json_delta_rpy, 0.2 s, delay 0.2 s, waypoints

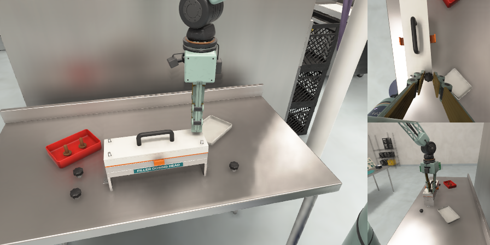R 469 -446 1016, 0 0 -100, -23 -97 0, 30. Base. Camera 674 234 1505, -19 -80 -57, -97 23 1

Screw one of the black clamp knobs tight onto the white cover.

{"arm": {"position": {"x": 0.0, "y": 0.2, "z": -1.9}, "rotation": {"roll": 0.0, "pitch": 0.0, "yaw": -37.1}, "grip": 0.00}, "base": {"forward": 0.3, "left": 0.0, "turn_left": 0.0}}
